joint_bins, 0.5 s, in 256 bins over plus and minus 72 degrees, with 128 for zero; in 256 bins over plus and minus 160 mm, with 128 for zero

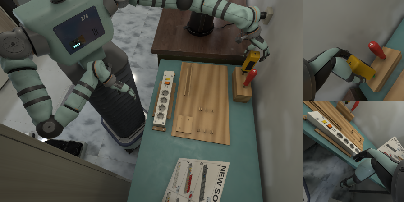R joints 51 29 -82 133 53 -115 120, 270 5 120, 0 0 -100, 91 42 0, 74, tips 12 -4 104, 18 83 105, 3 83 105. L joints 51 62 -35 51 78 -65 35, 600 550 200, 0 1 -100, -93 -36 0, 60, tips 13 -3 105, 18 -76 106, 4 -76 105. Torso joints 370. Base. Camera 731 -160 819, -42 28 -86, 68 73 -9

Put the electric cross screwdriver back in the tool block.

128 128 128 128 128 128 128 235 128 128 128 128 128 128 128 128 128 128 140 132 148 136 111 142 190 128 128 128 128 128 128 128 128 128 128 128 128 128
